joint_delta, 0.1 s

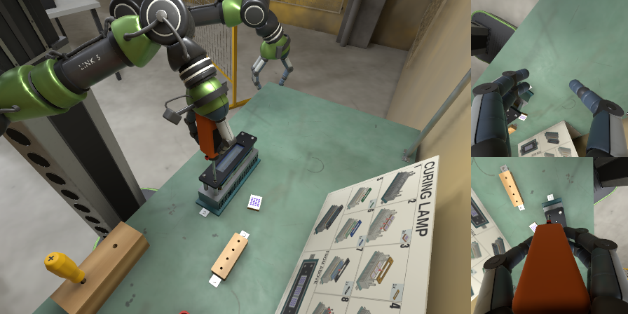R joints -26 -9 121 -32 -87 -127, 421 -116 256, 2 3 -100, -85 52 0, 36, tips 0 -26 144, 12 27 146, -12 27 146. L joints 3 -2 103 -13 -65 -159, 512 263 191, -2 -1 -100, 93 37 -2, 63, tips 0 41 145, 12 -39 146, -12 -39 146. Torso joints 839. Base. Camera 543 -471 622, -13 66 -74, 98 20 1

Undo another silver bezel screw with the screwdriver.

R501497492502507504485t500522492i500482495m500482495 L499501500499499500501t500500500i500500500m500500500 B500500500
